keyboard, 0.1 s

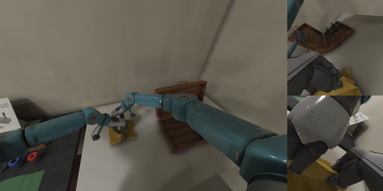R -166 558 392, 0 100 0, -100 0 -4, 0, tips 14 36 125, 24 50 126, 6 50 126. L -134 540 301, 0 100 0, -91 0 -42, 0, tips 14 -36 125, 24 -51 126, 7 -51 126. Base. Camera 1440, 0 64 77, 100 0 0

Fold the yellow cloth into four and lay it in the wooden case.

R> r4 L> r3
